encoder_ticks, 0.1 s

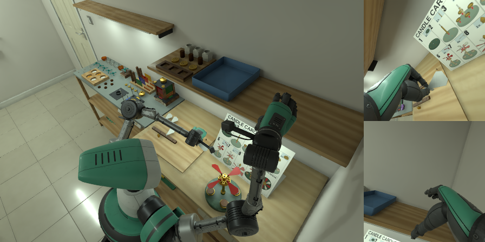R joints 128 39 -19 73 62 -96 25, 465 -303 676, 63 44 -64, 73 -5 68, 96, tips 15 -12 123, 21 106 124, 4 106 125, -13 107 122, -28 104 102. L joints 148 14 -111 103 94 -95 86, 475 41 232, -4 34 -94, -97 -25 -5, 0, tips 15 -39 124, 16 -54 126, 7 -44 67, -10 -41 60, -21 -40 55. Torso joints 191. Base. Camera -23 -514 1133, 43 58 -70, 75 -66 -9
3505,2493,1828,2878,2758,954,2327,96,15,-12,123,21,106,124,4,106,125,-13,107,122,-28,104,102,3736,2212,781,3218,3115,968,3021,0,15,-39,124,16,-54,126,7,-44,67,-10,-41,60,-21,-40,55,191,0,0,2048

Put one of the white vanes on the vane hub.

3504,2493,1828,2879,2759,954,2328,96,15,-12,123,21,106,124,4,106,125,-13,107,122,-28,104,102,3735,2195,844,3221,3092,1044,2918,0,16,-46,123,17,-47,124,7,-44,66,-11,-42,59,-21,-40,54,192,0,0,2048
